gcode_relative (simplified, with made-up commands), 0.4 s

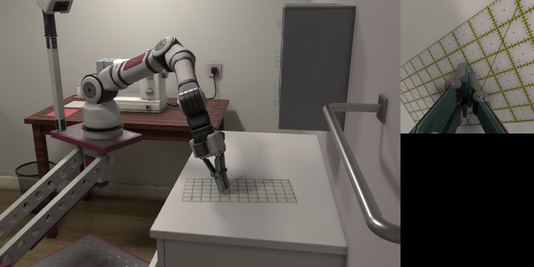R 134 -723 870, 3 -39 -92, -9 92 -39, 0. Camera -769 -1350 1375, 75 58 -31, 61 -79 -1

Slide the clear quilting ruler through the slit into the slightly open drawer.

G91 G1 X-36.7 Y24.7 Z-2.9 A0.0 B0.0 C0.0 S0.6
